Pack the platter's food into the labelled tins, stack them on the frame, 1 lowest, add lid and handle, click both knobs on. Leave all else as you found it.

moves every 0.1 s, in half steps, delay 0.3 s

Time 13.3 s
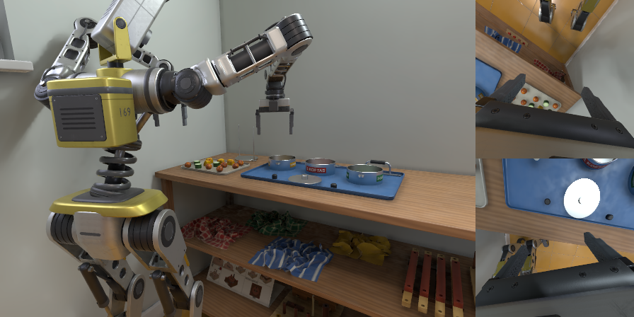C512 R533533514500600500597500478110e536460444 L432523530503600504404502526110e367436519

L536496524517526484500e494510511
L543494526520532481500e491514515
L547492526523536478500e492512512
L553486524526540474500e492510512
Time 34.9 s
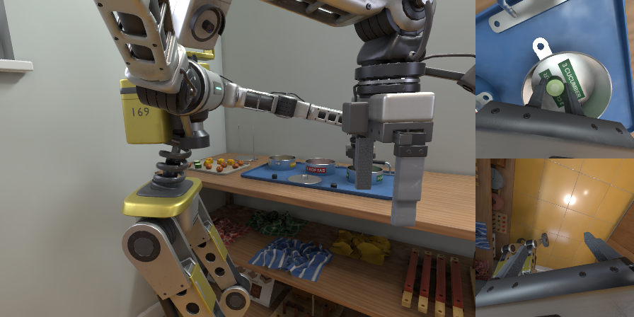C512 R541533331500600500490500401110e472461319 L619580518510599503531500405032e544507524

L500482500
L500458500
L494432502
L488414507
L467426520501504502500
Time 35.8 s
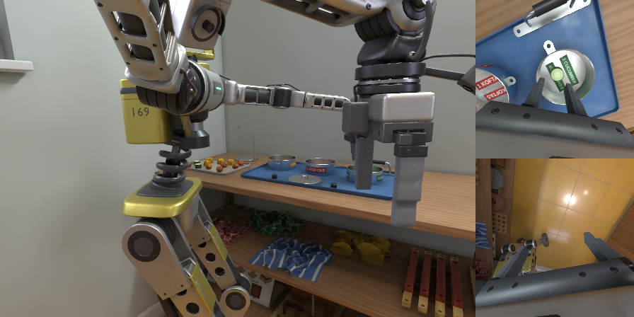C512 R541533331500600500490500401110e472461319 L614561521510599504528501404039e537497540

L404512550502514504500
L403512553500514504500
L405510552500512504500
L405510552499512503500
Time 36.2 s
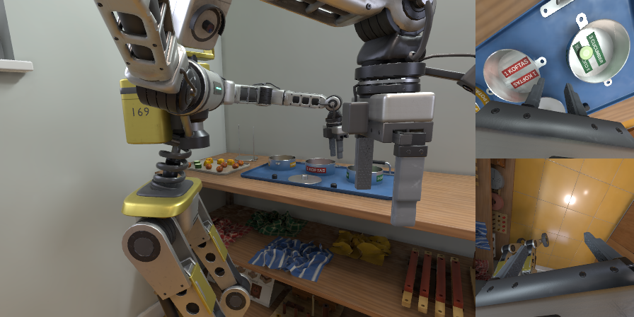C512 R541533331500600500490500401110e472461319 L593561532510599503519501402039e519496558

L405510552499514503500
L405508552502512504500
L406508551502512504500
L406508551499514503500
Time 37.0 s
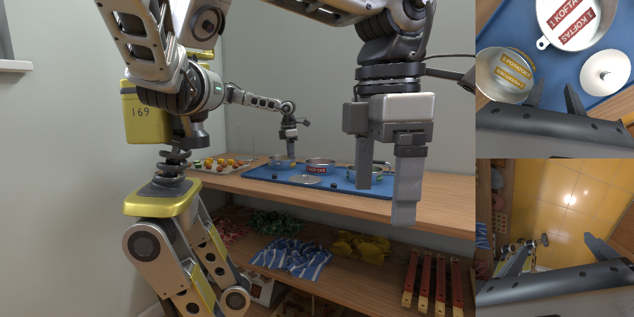C512 R541533331500600500490500401110e472461319 L550565555507600502499502400039e477491572

L405506552500514504500
L405504552502514504500
L406506551501512502500e419486470
L406506549499512503500e426490467
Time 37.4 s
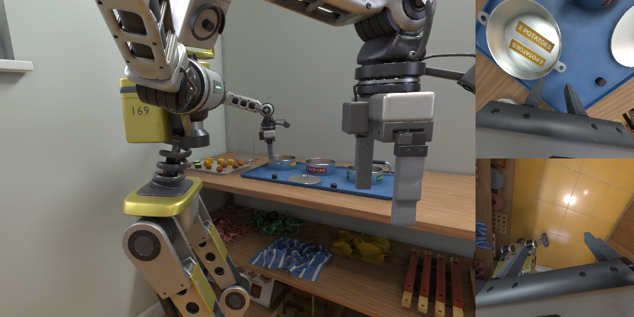C512 R541533331500600500490500401110e472460319 L529567566505600501490502401042e456487569

L406504551499512503500e432488465
L405504552501512502500e440488464
L406504551501514502500e447490465
L406504551501514502500e457494468
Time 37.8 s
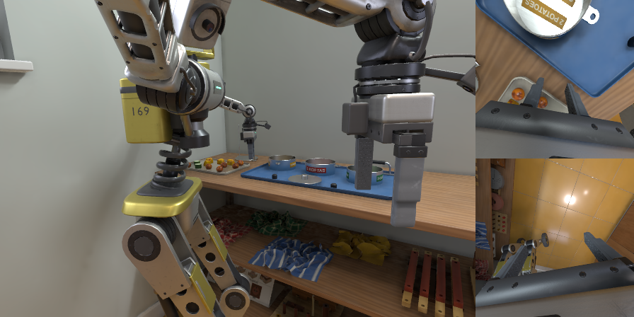C512 R541533331500600500490500401110e472460319 L508568577504600501480502402042e440484562

L406504551501514502500e459496467
L406506549499512503500e472486475
L406504551499512503500e490468485
L406504551501514502500e501462493
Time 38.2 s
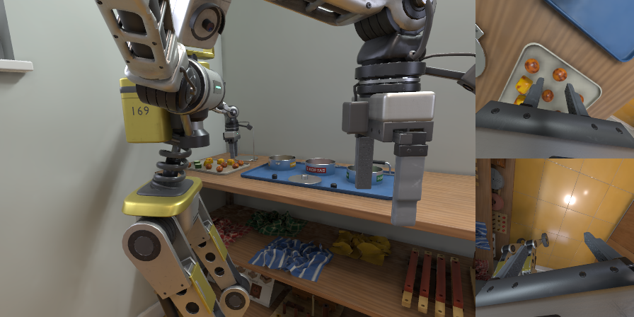C512 R541533331500600500490500401110e472460319 L490569587503600501471502404042e431483556

L406502551501514502500e508466499
L405502552501514502500e510476503
L405502552501514502500e503498503
L414502548501512502500
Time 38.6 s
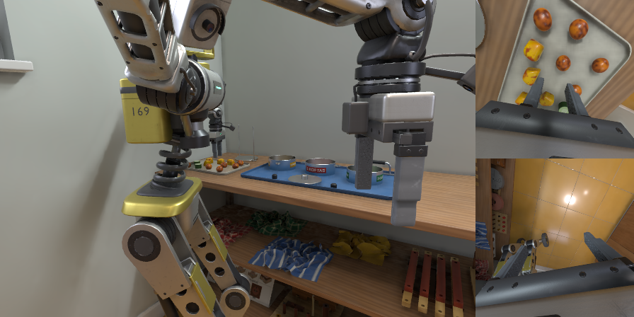C512 R541533331500600500490500401110e472460319 L466570600502600500461501408042e428476552

L430502539499510503500
L452502526499508503500
L480502510
hold
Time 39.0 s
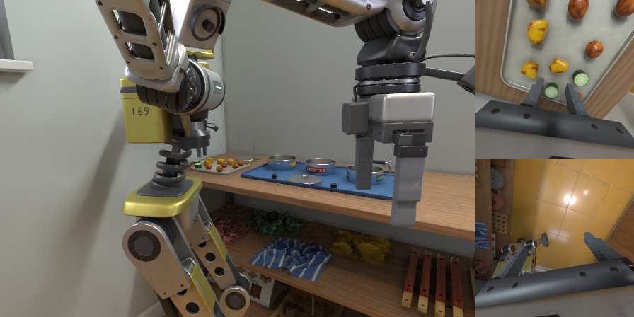C512 R541533331500600500490500401110e472460319 L446570611501600500453500412042e428478552

L500500500
hold
L500514500
L499540498
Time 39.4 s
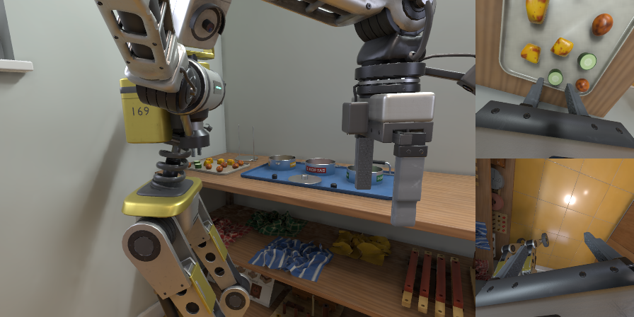C512 R541533331500600500490500401110e472460319 L442570613500600500450500413042e428480552

L499552498500500500497
L500546500500500500496
L498530501
L500514500500500500497
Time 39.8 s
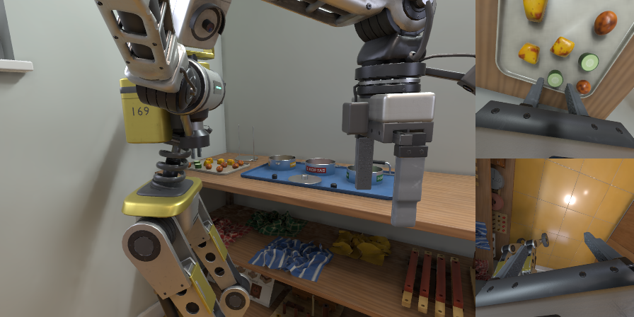C512 R541533331500600500490500401110e472460319 L442576613500600499451499413042e428484554

hold
L500500500500500500497
hold
hold
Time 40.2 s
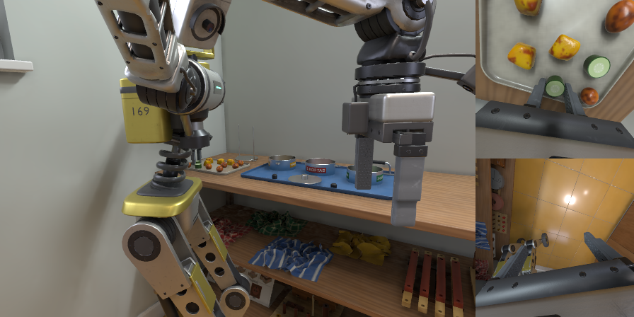C512 R541533331500600500490500401110e472460319 L442582613500600500451500413035e429487554

hold
hold
hold
L497500499
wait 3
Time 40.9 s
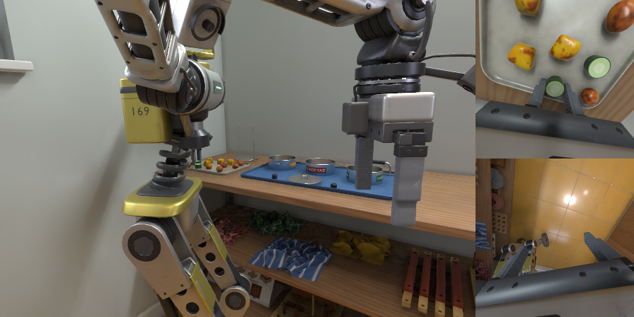C512 R541533331500600500490500401110e472460319 L441582613500600500451500413033e429487554

L500470500
L502440499
L510420494500498500500
L526418485500494500500
L554446467500490500500
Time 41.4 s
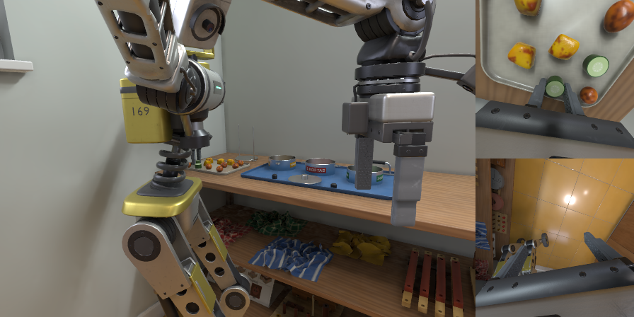C512 R541533331500600500490500401110e472460319 L441577613500600500451500413033e428482553

L580480452500484500500
L590496446500482500500
L591500443500482500500
L591502443499482498500
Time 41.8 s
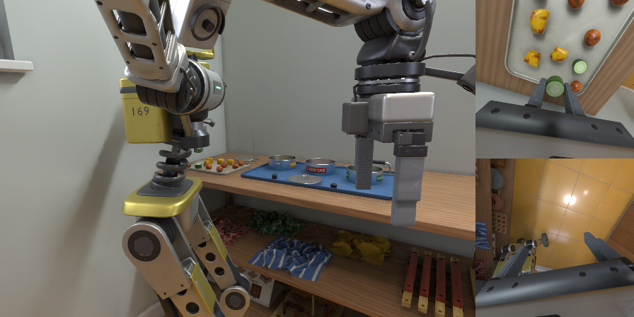C512 R541533331500600500490500401110e472460319 L450563608500600500456500410033e429469550

L592502445499482498500
L590502446500482500500
L591502443500482500500
L591502443499480498500
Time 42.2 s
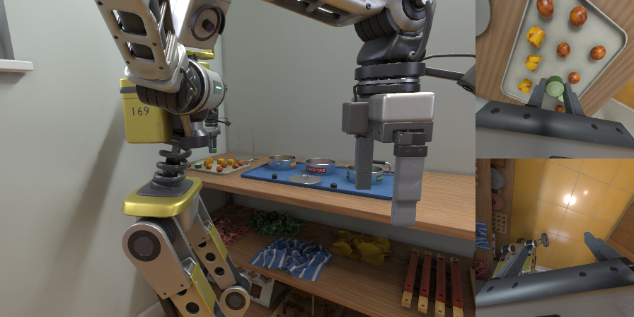C512 R541533331500600500490500401110e472460319 L470563595500600500469500405033e438460553

L590502446499480498500
L590502446500482500500e552500522
L592502445500482500500
L592500445499482498500
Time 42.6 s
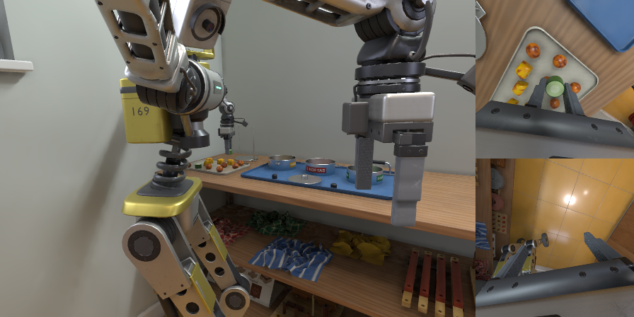C512 R541533331500600500490500401110e472460319 L491564583500600500482500402033e450456557

L590500444499480498500
L590502444500480500500
L591502443500482500500
L592500445500482500500e551556529
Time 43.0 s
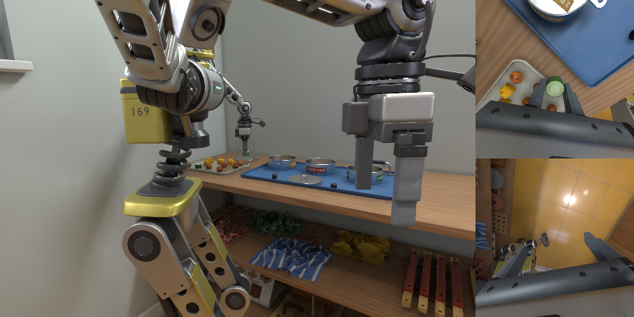C512 R541533331500600500490500401110e472460319 L511564570500600500496500400033e462458562

L590500446499480498500
L592500445499480498500
L591502443500482500500
L592502445500482500500
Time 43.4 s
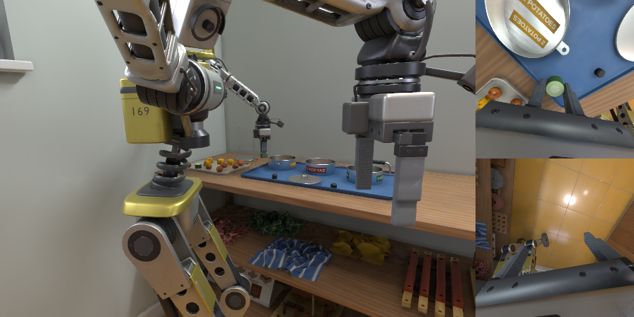C512 R541533331500600500490500401110e472460319 L532564558500600500510500400033e474470569

L590500446500482500500
L590500444500482500500
L591500443500482500500
L591500443499482498500
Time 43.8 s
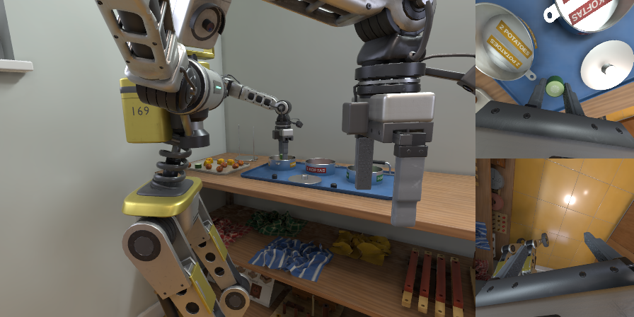C512 R541533331500600500490500401110e472460319 L552564546500600500524500403033e489493570

L591500443501484497500
L591500443502484499500
L591500441500482500500
L591502441500482500500
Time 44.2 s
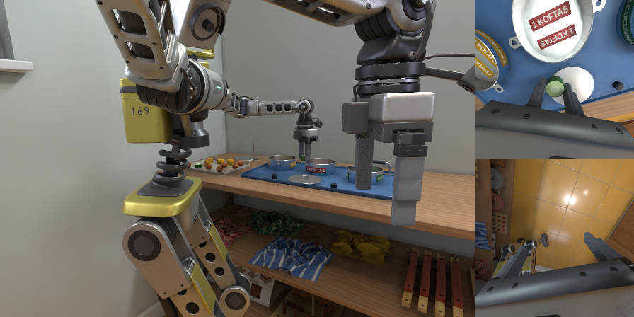C512 R541533331500600500490500401110e472460319 L572564534500600499537499407033e508514560

L591502443500482500500
L592500445501482497500
L588500447501484497500
L578500453499486498500
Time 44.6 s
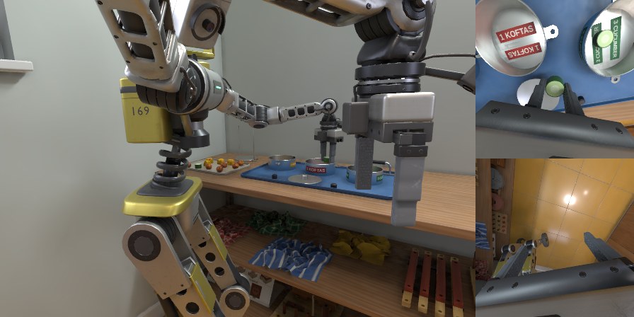C512 R541533331500600500490500401110e472460319 L593564521499600500550500413033e528519543

L562500462499488498500
L535502479
hold
hold
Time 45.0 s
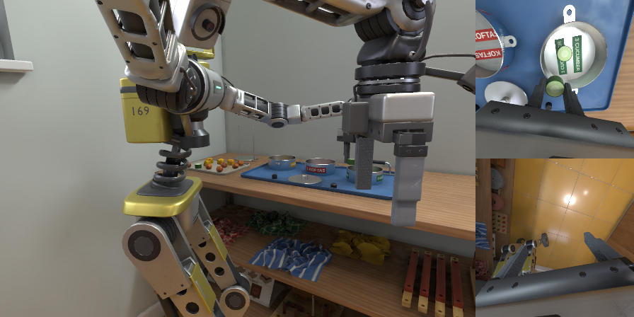C512 R541533331500600500490500401110e472460319 L611564510499600500560500420033e542514524

L501500502
hold
L501504502
L503524501
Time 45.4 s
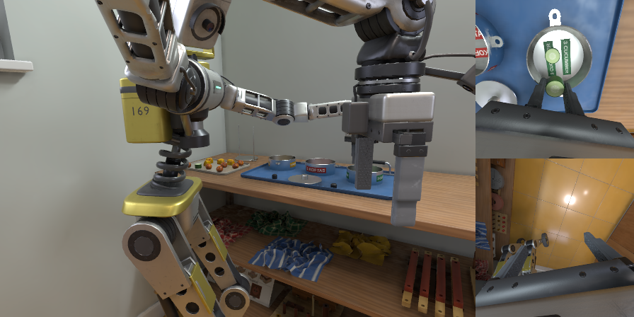C512 R541533331500600500490500401110e472460319 L613564508500600500561500421033e543513523

L505546502
L504558500
L502560499
L500548500
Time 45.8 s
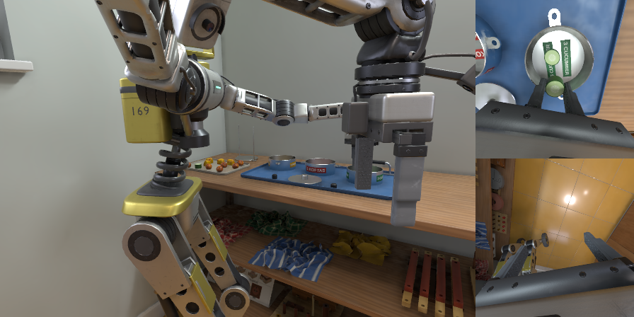C512 R541533331500600500490500401110e472460319 L614569509500600500561500421033e543515521

L500532500
L500516500
hold
hold
